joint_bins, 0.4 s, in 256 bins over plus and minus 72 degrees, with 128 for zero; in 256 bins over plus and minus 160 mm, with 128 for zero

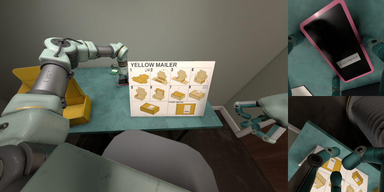R joints 99 67 -75 130 -111 120 85, 351 -280 174, 2 14 -99, -50 86 11, 9, tips 0 0 147, 16 10 109, -16 10 108. L joints 100 37 -120 70 -100 82 34, 605 323 15, 4 2 -100, 88 48 5, 114, tips 0 59 148, 60 -34 146, -58 -34 146. Torso joints 311. Base. Head 17 49. Camera 99 22 503, 63 20 -75, 30 -96 0

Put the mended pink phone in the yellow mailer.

128 128 128 128 128 128 128 17 128 128 128 128 128 128 128 128 128 128 128 128 128 128 128 128 170 128 116 129 128 128 129 128 128 128 128 128 128 128 128 128
